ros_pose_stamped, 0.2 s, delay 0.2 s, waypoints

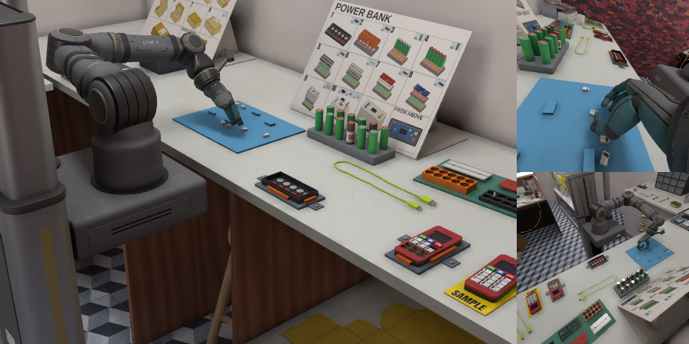R 432 134 26, 44 -22 -87, -44 -90 0, 7, tips 15 25 91, 15 54 91, 5 37 62. Base. Camera -500 -1088 640, 57 70 -44, 78 -63 0
pose: {position: {x: 0.4318, y: 0.1336, z: 0.0263}, orientation: {x: 0.943, y: -0.220, z: 0.245, w: 0.057}}
gripper: {position: 0.0073}
thumb: {thumb_x: 0.0146, thumb_y: 0.0252, thumb_z: 0.0909}
index: {index_x: 0.0150, index_y: 0.0537, index_z: 0.0915}
middle: {middle_x: 0.0053, middle_y: 0.0365, middle_z: 0.0624}
base: {forward: 0.0000, left: 0.0000, turn_left: 0.000}

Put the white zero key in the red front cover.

pose: {position: {x: 0.4342, y: 0.1306, z: 0.0246}, orientation: {x: 0.942, y: -0.223, z: 0.244, w: 0.055}}
gripper: {position: 0.0072}
thumb: {thumb_x: 0.0146, thumb_y: 0.0251, thumb_z: 0.0911}
index: {index_x: 0.0151, index_y: 0.0536, index_z: 0.0917}
middle: {middle_x: 0.0053, middle_y: 0.0367, middle_z: 0.0625}
base: {forward: -0.0001, left: -0.0007, turn_left: 0.000}
